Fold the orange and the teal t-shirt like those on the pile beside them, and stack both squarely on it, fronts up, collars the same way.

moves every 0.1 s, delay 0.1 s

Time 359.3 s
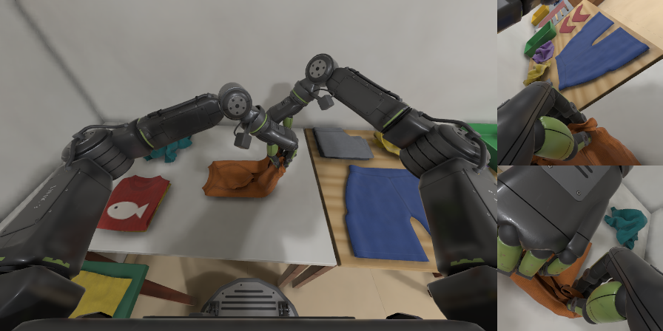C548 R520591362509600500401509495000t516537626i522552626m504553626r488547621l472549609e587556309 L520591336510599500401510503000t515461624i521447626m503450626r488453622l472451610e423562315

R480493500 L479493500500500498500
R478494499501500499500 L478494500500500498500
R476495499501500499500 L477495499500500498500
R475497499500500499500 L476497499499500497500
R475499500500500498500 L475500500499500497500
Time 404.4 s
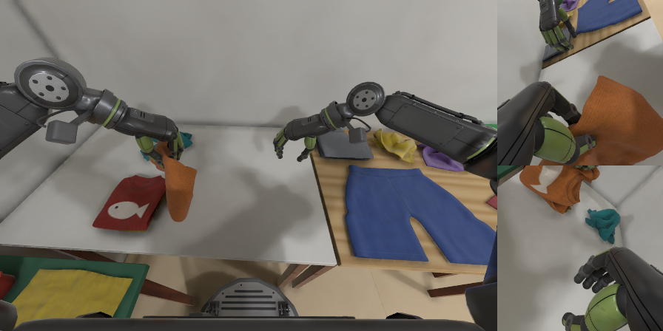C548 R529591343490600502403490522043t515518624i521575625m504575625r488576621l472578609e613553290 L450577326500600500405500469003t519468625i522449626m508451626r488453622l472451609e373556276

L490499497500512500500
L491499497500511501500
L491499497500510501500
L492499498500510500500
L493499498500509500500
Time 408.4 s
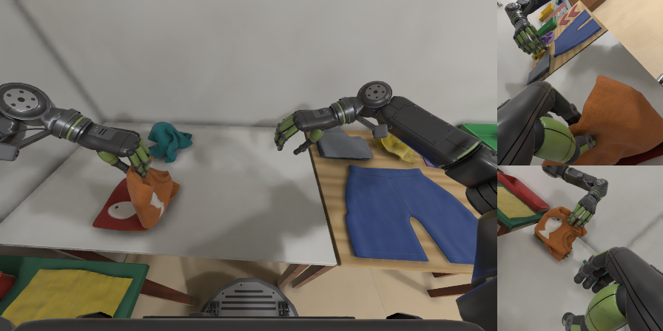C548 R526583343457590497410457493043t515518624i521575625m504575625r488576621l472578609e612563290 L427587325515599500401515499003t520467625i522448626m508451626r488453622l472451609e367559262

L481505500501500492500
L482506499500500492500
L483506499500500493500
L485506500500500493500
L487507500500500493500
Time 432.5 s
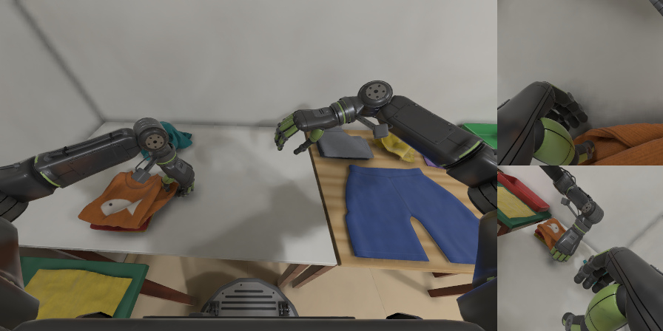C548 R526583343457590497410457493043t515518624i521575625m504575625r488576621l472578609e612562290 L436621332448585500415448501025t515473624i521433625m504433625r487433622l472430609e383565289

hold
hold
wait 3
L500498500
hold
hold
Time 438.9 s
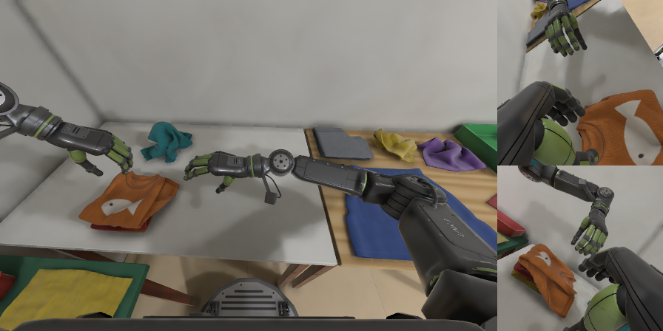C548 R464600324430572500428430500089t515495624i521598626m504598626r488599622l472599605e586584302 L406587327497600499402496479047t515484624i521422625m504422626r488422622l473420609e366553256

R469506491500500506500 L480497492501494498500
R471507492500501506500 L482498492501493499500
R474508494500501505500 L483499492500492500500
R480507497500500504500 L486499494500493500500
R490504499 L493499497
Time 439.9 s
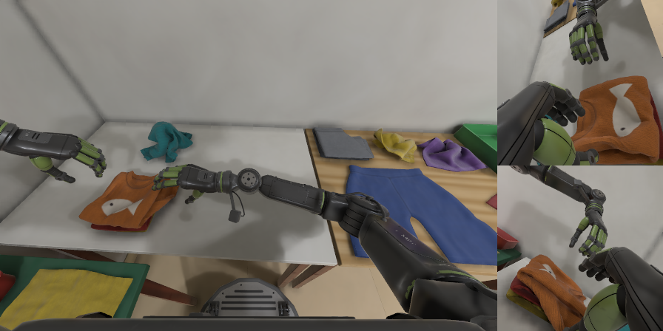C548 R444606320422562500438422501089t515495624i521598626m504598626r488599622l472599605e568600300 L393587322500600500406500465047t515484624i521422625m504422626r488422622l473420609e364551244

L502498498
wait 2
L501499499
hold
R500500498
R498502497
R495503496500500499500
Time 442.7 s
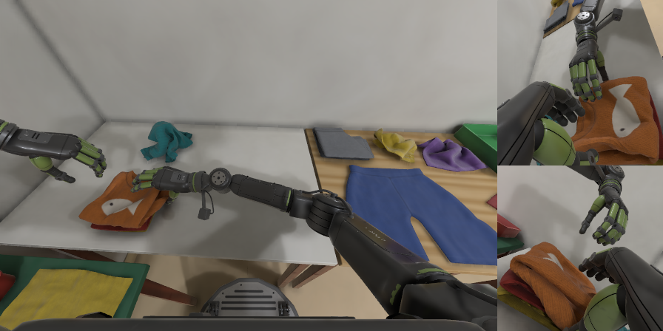C548 R425612324425567500433425501089t515495624i521598626m504598626r488599622l472599605e548600301 L393587322500600500406500465047t515484624i521422625m504422626r488422622l473420609e365551244

R502494512e496492505
R502494511
R502494511
R502495510e497493505
R503495510
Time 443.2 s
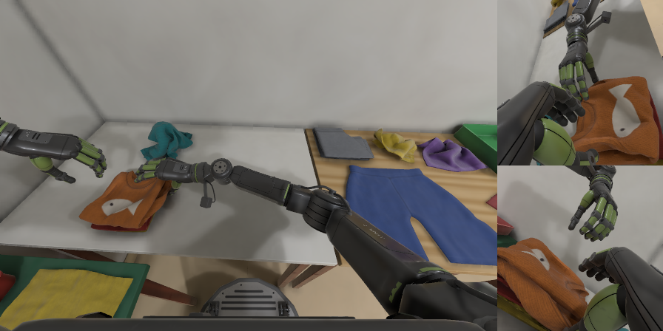C548 R425610331425567500433425501089t515495624i521598626m504598626r488599622l472599605e546597303 L393587322500600500406500465047t515484624i521422625m504422626r488422622l473420609e364551244

R503496510
R503495508e498493504
R503496507e499492505
R504497508e499494504
R503498506
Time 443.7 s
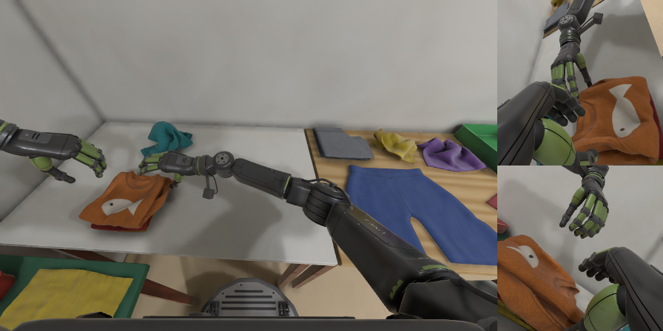C548 R426609337425567500433425500089t515495624i521598626m504598626r488599622l472599605e546593305 L393587322500600500406500465047t515484624i521422625m504422626r488422622l473420609e365550244

hold
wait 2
R502499499t500509500i500491500m500491500r500491500l501492503
R503500499t500512500i500489500m500489500r500489500l501490504
R504501499500500501500i500489500m500489500r500489500
R503501498t500510500i500490500m500488500r500489500l500488501
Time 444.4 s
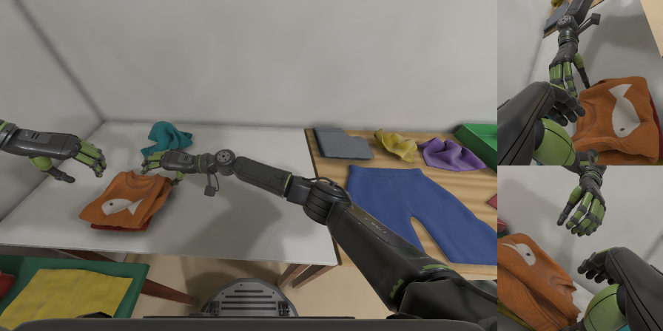C548 R427608338426567500433426501075t515502625i521591626m504592626r488592622l473593608e546593306 L393587322500600500406500465047t515484624i521422625m504422626r488422622l473420609e365551244

R503501498500500502500t500510500i500489500m500488500r500488500l500487500e501501499
R503500498t500510500i500489500m500488500r500488500l500489500e501501499
R503500499t500510500i500488500m500487500r500488500l500489500
R503501498500500501500t500509500i500487500m500487500r500488500l500488500
R503501498t500510500i500488500m500492500r500488500l500490500
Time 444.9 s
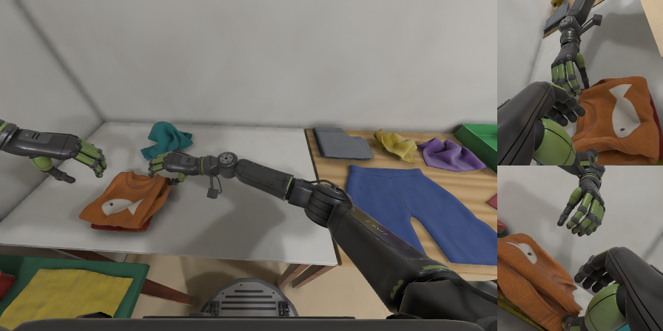C548 R428610337424565500435424501044t515516625i521575626m504574626r488575622l473576609e547595305 L393587322500600500406500465047t515484624i521422625m504422626r488422622l473420609e364551244

R503501499501500501500t500511500i500493500m500494500r500494500l500495500
R504501499501500502500t500504499i500496499m500497499r500492500l500494500
R504501499t501514496i500491497m501492498r500492500l500492500
R503501498t500504499i500497499m500498499r500495500l500495500
R503501498500500501500t501512497i500494498m500497499r500497499l500497500
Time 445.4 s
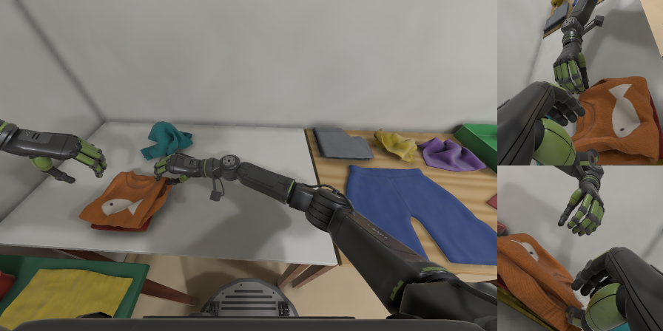C548 R430611337422563500437422500019t515529624i521562625m504563625r488561622l472562609e548597303 L393587322500600500406500465047t515484624i521422625m504422626r488422622l473420609e364551244

R503501499t499497502i500505502m500503501r500505500l500505500
R502501499t500501500i500501500m500499500r500498500l500499500
R502501498t499494502i500505502m500502501r500505500l500505500
R503501498t500497501
R503501499i500502501
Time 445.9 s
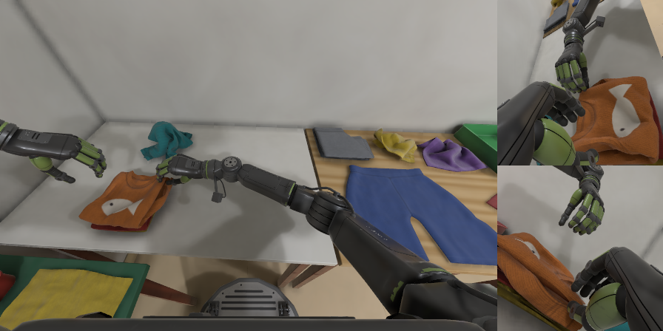C548 R430612337422562500438422500012t515534623i521561625m504561625r488559622l472561609e549599302 L393587322500600500406500465047t515484624i521422625m504422626r488422622l473420609e364551244

R503501499
R502501498
R502501498
R503501499
R503501499
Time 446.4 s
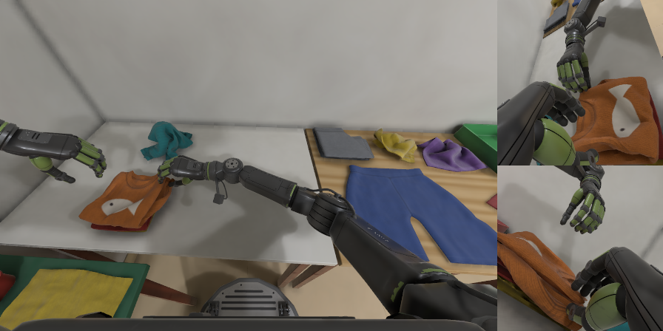C548 R431613336422562500438422500017t515531624i521563626m504562625r488564622l472565609e549600301 L393587322500600500406500465047t515484624i521422625m504422626r488422622l473420609e364551244

R503500498
R503500498
R502501499
R502501499
hold
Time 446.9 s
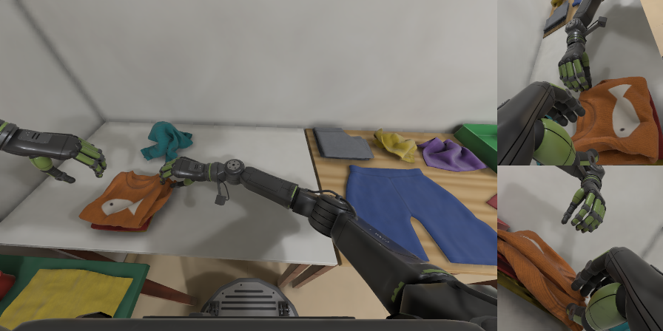C548 R432614336422562500438422500017t515531624i521563626m504563625r488564622l472565609e550600301 L393587322500600500406500465047t515484624i521422625m504422626r488422622l473420609e364551244

hold
R501499499
hold
Ri500501500
Rt515506500i500509501m500506502r500501500
Rt538522491i502541498m500528505r499512503l499505500
Rt549540477i504563486m500558499r497543500l494520498
Rt536553462i505564474m500571485r496568486l490539491
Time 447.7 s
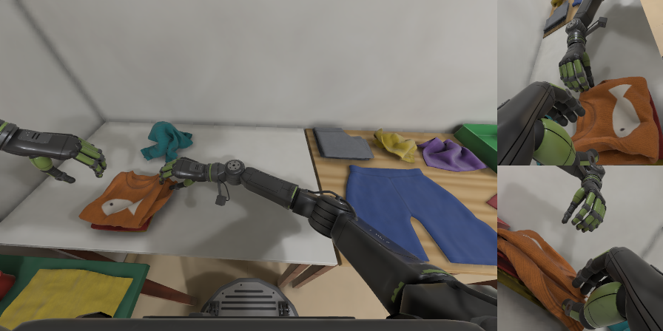C548 R433615336422562500438422500022t530536624i521575627m504571628r487566622l472566609e550601301 L393587322500600500406500465047t515484624i521422625m504422626r488422622l473420609e364551244

Rt506556455m501561474r496564476l488545482
Rt494537468i502518485r498538478l492534481
Rt487519485i501509491l498518487
Rt491505499m500506494r500506493l501508492
R502499499l501505495 L502499500t500495500i500506500m500506499r500505500l500504500
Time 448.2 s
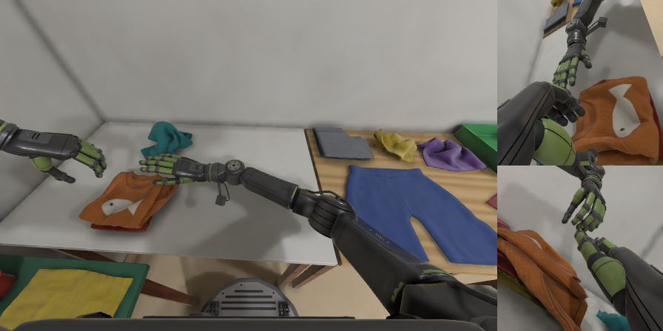C548 R433615336422562500438422500028t560602574i527640600m505650606r483641602l460618591e550601301 L393587322500600500406500465047t515484624i521422625m504422626r488422622l473420609e364551244

R507499498500500498500l500503496 L506499500500501500500i500510500
R513499497500499496500t499500500 L509499501500503501500t500495500i500504500m500505500r500505500l500504500
R516499496500499495500t501500499 L512500502500504501500t500496500i500504500m500504500r500505500l500504500
R517500496500499494500t500500499 L513500502500504501500t500496500i500502500m500504500r500505500l500504500
R517500496500499494500 L513501502500504501500l500505500
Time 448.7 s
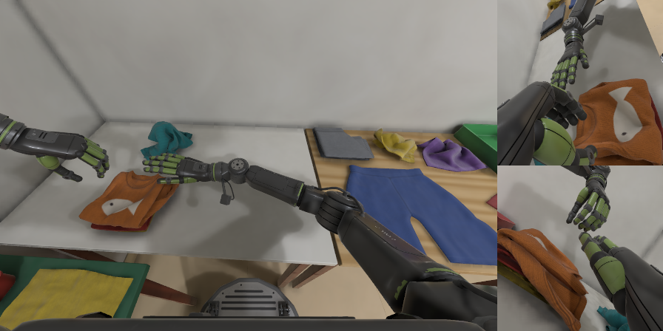C548 R437615335425566500434425500030t555604575i527643597m504653602r483644597l460623585e556598303 L396587323500600500405500468036t515479624i521429625m504428625r488427622l473425609e365551246

R517500495500499493500e517481510 L514501502500504501500t500499500i500499500m501500500l500503500
R517500495501499493500e517478511 L515502502500504500500t500494499i500503500m500501500
R518500495501498493500 L516503502500505500500t500498500i500501500
R518501494500498492500 L516504502500506501500t500495499i500503500
R517501494500498492500 L516504503500505501500t500502500i500499500m500499500
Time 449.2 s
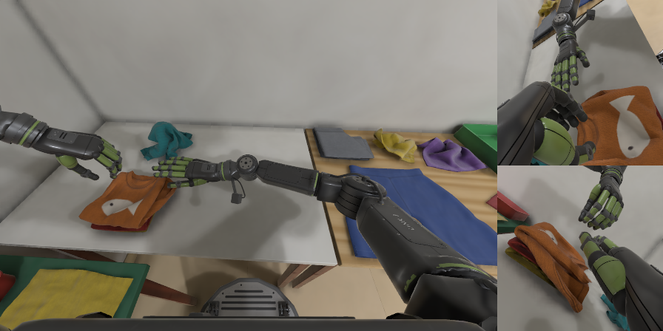C548 R447617333435576499424435498030t555604574i527643597m504653602r483645597l460623585e566588307 L404589325499600500403499476027t515474624i521432625m504432625r488431622l472429609e365553251

R515501494500498491500 L516504503500505501500t500501500m500499500
R514502493500499491500 L516505502500505501500
R513503493501498491500 L517507502500504502500
R513503493501498491500 L517508502500504502500
R512503493501498491500 L517508502500504501500
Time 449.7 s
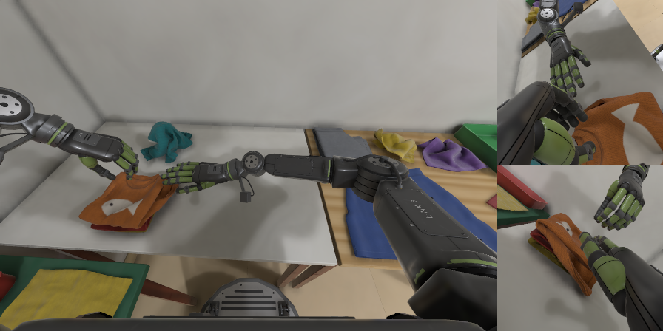C548 R455619330449586497414448495030t555604574i527643597m504653602r483645597l460623585e571576312 L412593326496600500401496486028t515475624i521431625m504431625r488431622l472429609e366555257

R512504492500498491500 L517509503500504501500
R510505491500498492500 L516510503500505501500
R509505492501498492500e496477505 L515510502500505501500
R507505492501497491500 L513511501500504502500
R505505492501498491500 L511511500500503502500
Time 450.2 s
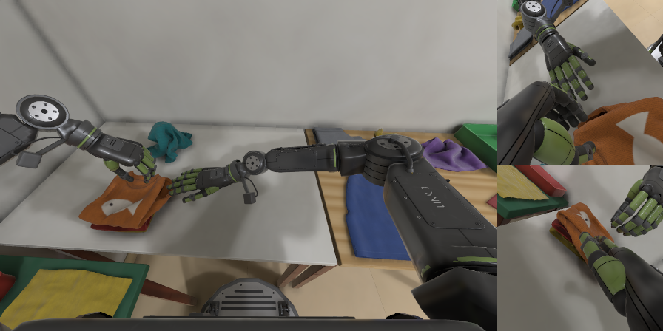C548 R462622326463593497407463492030t555604574i527643597m504653602r483645597l460623585e571563315 L420598328494600500400494494028t515475624i521431625m504431625r488431622l472429609e368558264

R504505493501498492500 L509511500500503501500e502500506
R502505493501498493500 L508511500
R501505493501499493500 L507510500501501501500
R500504493501499493500 L506511500500501501500
R499504494500499493500 L505511500500501500500
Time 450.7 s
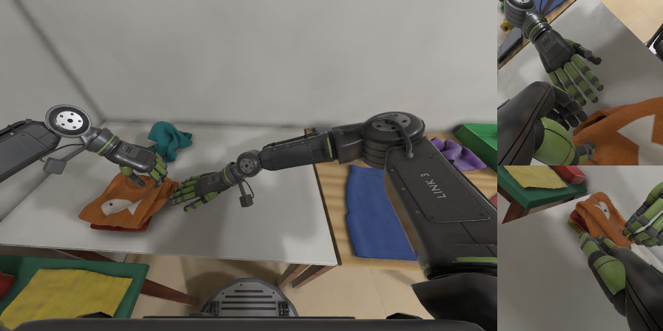C548 R464626322478598498403478488030t555604574i527643597m504653602r483645597l460623585e565552317 L425605329491600500400491499028t515475624i521431625m504431625r488431622l472429609e369559267

R499504494500499494500 L504511500500501500500
R498504495501499495500 L503510499500501501500
R498503495501499496500 L503509499
R499501497501499497500 L502505499
hold
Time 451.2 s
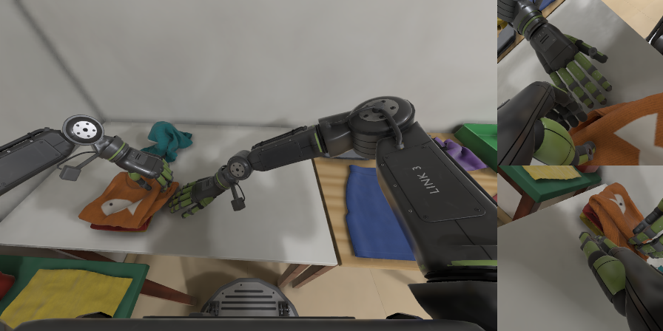C548 R463629320489599498402489486030t555604574i527643597m504653602r483645597l460623585e557546317 L426611329490600500400490500028t515475624i521431625m504431625r488431622l472429609e370561269

hold
hold
hold
Lt500497500i500504500m500504500r500505500l500505500
L500499499500500499500
L500499499500500498500i500504500m500504500r500505500l500505500
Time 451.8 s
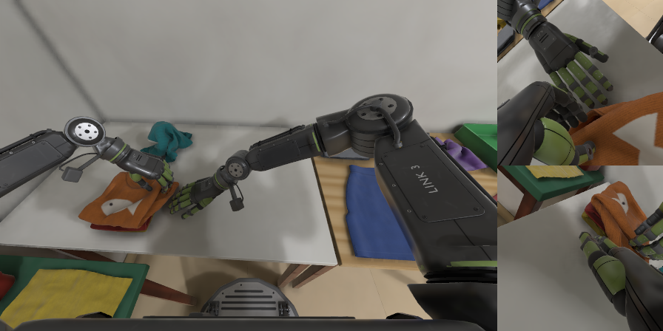C548 R463629320491600499402491486030t555604574i527643597m504653602r483645597l460623585e556546317 L426612329491600500400491501025t515473624i521433625m504433625r488433622l472431609e370561269

L500499499501500498500t500497500i500504500m500504500r500505500l500505500
L500499499501500498500i500504500m500504500r500505500l500505500
Lt500497500i500504500m500504500r500505500l500506500
L500499500500500499500t500497500i500505500m500504500r500505500l500506500
L500499500500500498500t500497500i500505500m500504500r500505500l500506500
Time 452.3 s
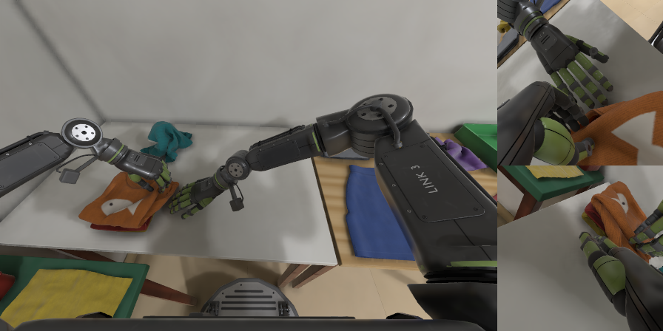C548 R463629320491600499402490486030t555604574i527643597m504653602r483645597l460623585e556546317 L426612329494600500400494501015t515470624i521439625m504439625r488441622l472439609e370561267

L500499499500500498500t500497500i500505500m500504500r500505500l500506500
Lt499497500i500505500m500505500r500505500l500506500
L500499499500500498500t499496500i500505500m500505500r500505500l501506500
Li500505500m500505500r500505500l501505500
Lt500496500i500506499m500505500r500505500
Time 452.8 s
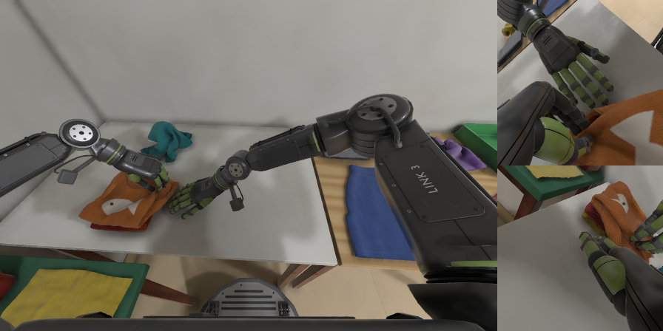C548 R463629320491600499402490486030t555604574i527643597m504653602r483645597l460623585e556546317 L426612329498600500400498500004t515465624i521446626m504446625r488449622l472449610e370561267

Lt500495500i500506499m500505500
Lm500505500
Lt500493500m500505500
Lt501491497i499505498m501503498
Lt503476491i498513495m501507496
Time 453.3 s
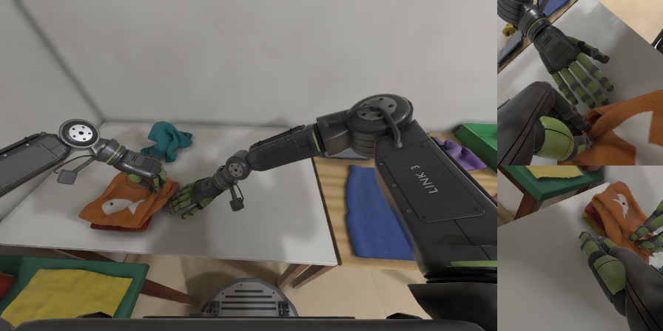C548 R463629320491600499402490486030t555604574i527643597m504653602r483645597l460623585e556546317 L426612329498600500400498500000t515465626i521450626m503451627r488453622l473451610e370561267

Lt505463482i497521490m502511494
Lt505460480i498523489m501512494
hold
Lt504460479
L500497499500500498500
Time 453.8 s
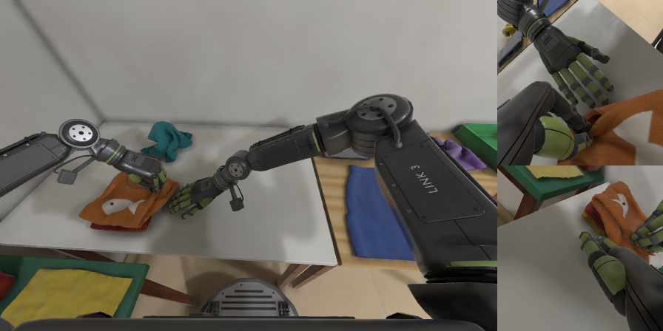C548 R463629320491600499402490486030t555604574i527643597m504653602r483645597l460623585e556546317 L426612329498600500400498500000t516463625i521450626m507450626r488453622l473451610e370561267

L499493499500500495500
L499491499500500493500
L499490499500500493500
L498490499500500492500
L498490499500500491500
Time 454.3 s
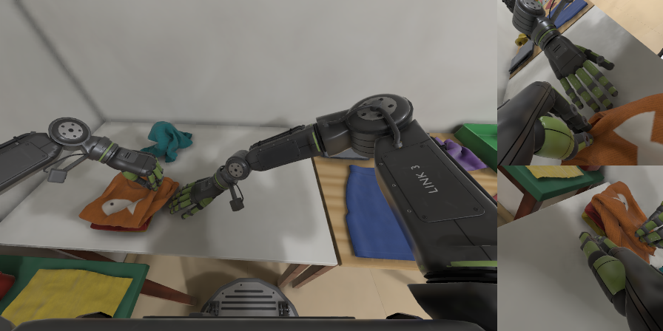C548 R463629320491600499402490486030t555604574i527643597m504653602r483645597l460623585e556546317 L425609329509600500400509501000t516463625i521449626m507450626r488453622l473451610e369561265

L498490499500500490500
L497491499500500490500
L497491499500500491500
L498492499500500492500
L498493498500500493500
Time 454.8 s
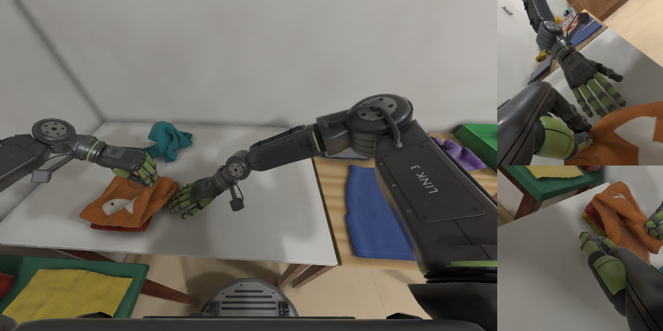C548 R463629320491600499402490486030t555604574i527643597m504653602r483645597l460623585e556546317 L424604329527596500404527501000t516463625i521449626m507450626r488453622l473451610e368561262

L498495499500500494500
L499496499500500496500
L500498499500500498500
hold
hold
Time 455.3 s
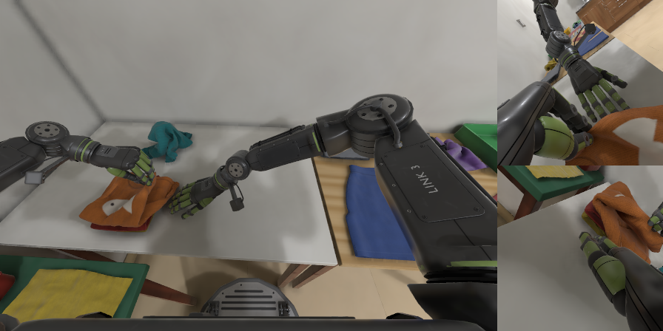C548 R463629320491600499402490486030t555604574i527643597m504653602r483645597l460623585e556546317 L423602329535594500406535500000t516463625i521449626m506451626r488453622l473451610e368561261

R498501499
R495502499 L501498499
R493503499
R493503500 L500498499500501499500
R493502500
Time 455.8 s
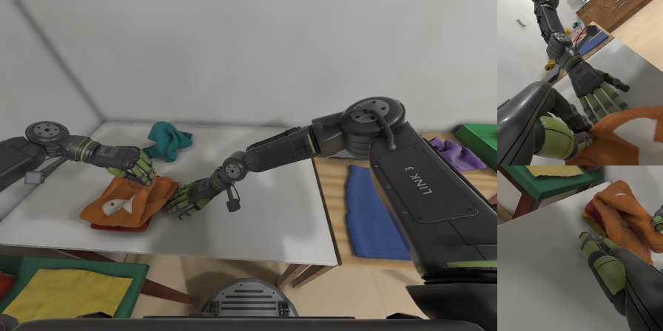C548 R461631320491600498402491486030t555604574i527643597m504653602r483645597l460623585e554547317 L423602329535594500406535501000t516463625i521449626m506451626r488453622l473451610e368561261

R494501501e490501500 L501498499
R494500502
R494499504
R496499506 L500498499
R498499509
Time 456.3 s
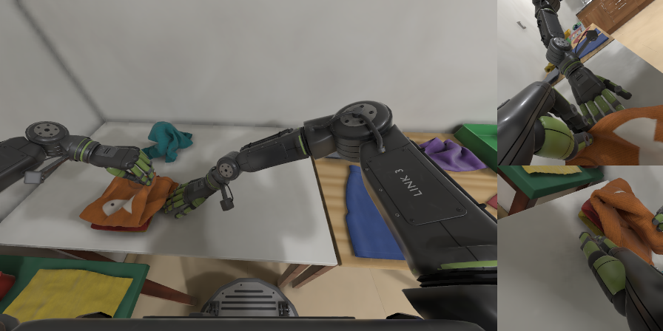C548 R457632322491600498402491485030t555604574i527643597m504653602r483645597l460623585e550549317 L423602329535594499406535501000t516463625i521449626m506451626r488453622l473451610e368561261

R499499510500500501500 L500498499500500499500
R500499511
R501499512
R502499512500501501500 L500498499
R501498511
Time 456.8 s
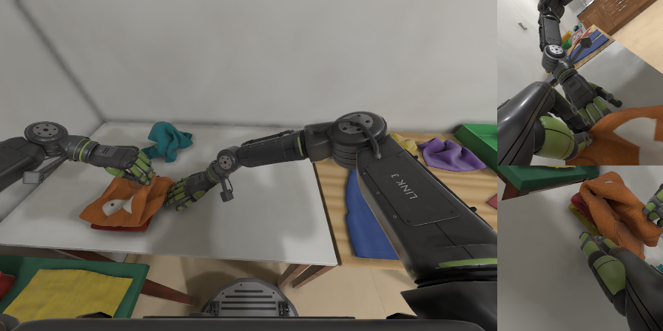C548 R456632328490599498402490485030t555604574i527643597m504653602r483645597l460623585e551554317 L423602329536593499407536501000t516463625i521449626m506451626r488453622l473451610e368561261

R501498511500500501500
R501498511500500502500 L500498499500500499500
R502498511500501502500
R502497511
R502496510500501502500 L500498498
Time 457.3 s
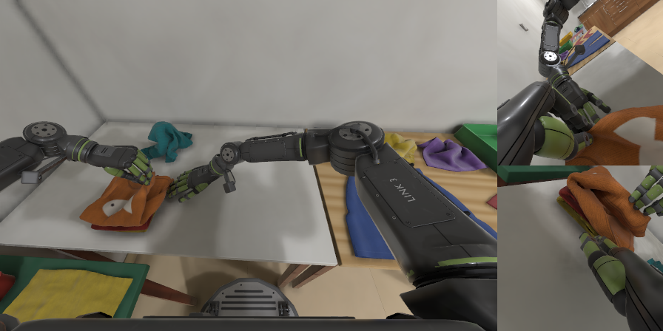C548 R456631334487599498402487487030t555604574i527643597m505653602r483645597l460623585e552559317 L422601329537593499407537501000t516463625i521449626m506451626r488453622l473451610e368561261

R502496506500502503500
R502496503500502503500
R501495501500502504500 L501498499501500499500
R500495500500502505500 L500498499
R500495500499502505500e503501500
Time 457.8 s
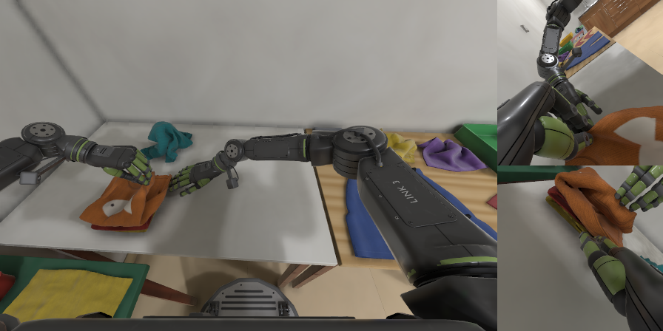C548 R457629337481598498402481490030t555604574i527643597m505653602r483645597l460623585e555561317 L422601329538592500408538501000t516463625i521449626m506451626r488453622l473451610e368561260

R500495499499502504500e503500500
R500495499500502504500 L500498499
R500496498500501504500
R499495498500501504500 L500498499500499499500
R498495498500502503500
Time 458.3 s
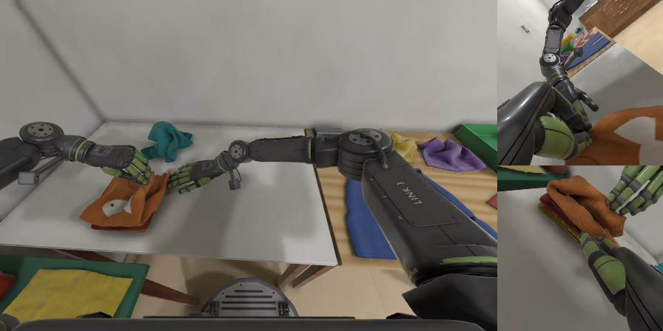C548 R456627337473596498404473493030t555604574i527643597m505653602r483645597l460623585e558563317 L422601328538592500408538501000t516463625i521449626m506451626r488453622l473451610e368561260

R498496498500502503500 L500498499
R498496499500501503500
hold
hold
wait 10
R499497498500500501500 L500497499500500499500
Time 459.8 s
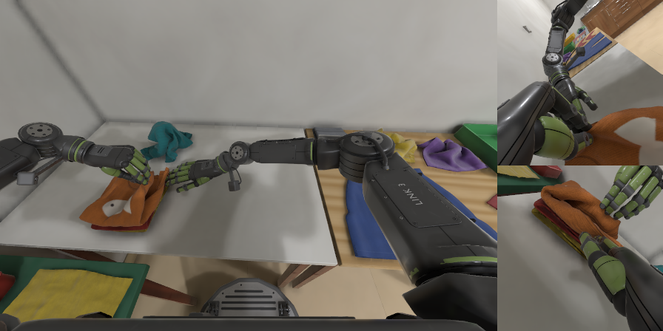C548 R454626337469595498405469495030t555604574i527643597m505653602r483645597l460623585e559564316 L421601328539592500408539500000t516463625i521449626m506451626r488453622l473451610e368561260

R498496498500500502500 L498496499
R497495499 L497496498500500499500
R497495500500501502500 L498496498
R496496499500501502500 L498496499500501499500
R495498499500501502500 L498495499500501498500
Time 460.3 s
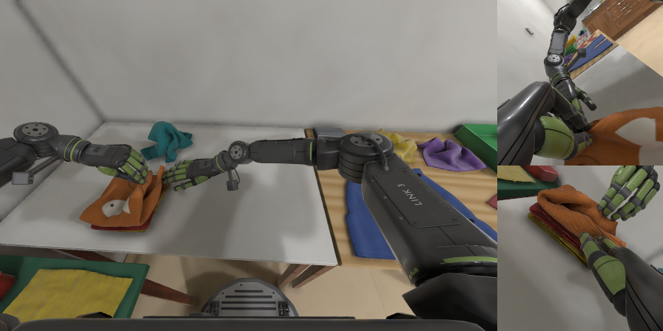C548 R452624337466594498406466496030t555604574i527643597m505653602r483645597l460623585e559564316 L420599328541591500409541501000t516463625i521449626m506451626r488453622l473451610e367561259

R494499499 L499496499
R493500499500501501500 L498496498500500499500
R493499499500501501500 L498496498
R492499499 L498496499500500499500
R492499498500501501500
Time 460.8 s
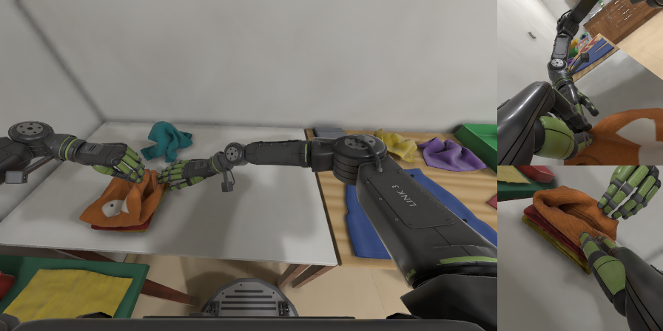C548 R448624337464593499407464497030t555604574i527643597m504653602r483645597l460623585e556566316 L419598328543590499410543501000t516463625i521449626m506451626r488453622l473451610e367561259

R492499498 L501498499
R493499499
R493499500
R494500500
R495501500
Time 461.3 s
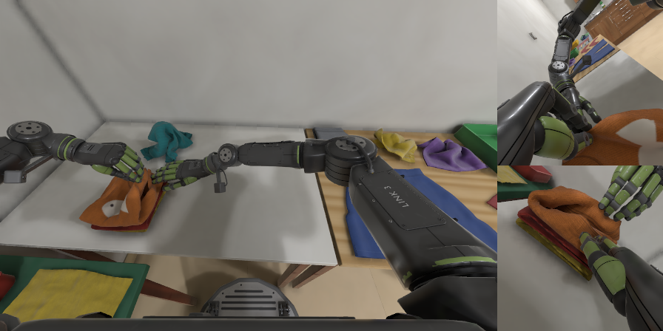C548 R443624337464593499407464498030t555604574i527643597m504653602r483645597l460623585e552567316 L418597328544590499410544501000t516463625i521449626m506451626r488453622l473451610e367561259

R495501499500500499500
R495501499
R496501500
R497501499
hold
